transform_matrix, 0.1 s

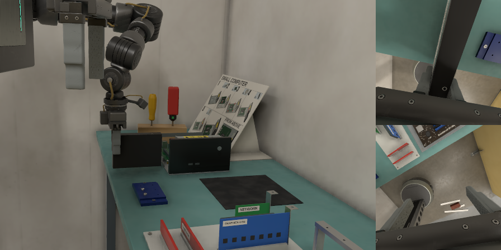R 426 -469 360, 0 0 -100, 0 -100 0, 110. L 372 146 82, 1 0 -100, 27 -96 0, 26. Base. Camera 539 -981 411, 4 98 -21, 100 -3 4
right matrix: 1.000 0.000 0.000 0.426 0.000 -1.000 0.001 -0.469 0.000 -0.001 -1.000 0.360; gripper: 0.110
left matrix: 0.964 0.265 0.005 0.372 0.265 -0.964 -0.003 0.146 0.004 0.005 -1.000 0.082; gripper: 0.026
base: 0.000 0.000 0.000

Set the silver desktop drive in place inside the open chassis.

right matrix: 1.000 0.000 0.000 0.425 0.000 -1.000 0.001 -0.469 0.000 -0.001 -1.000 0.360
left matrix: 0.965 0.264 0.016 0.382 0.264 -0.965 0.000 0.149 0.015 0.004 -1.000 0.080; gripper: 0.000
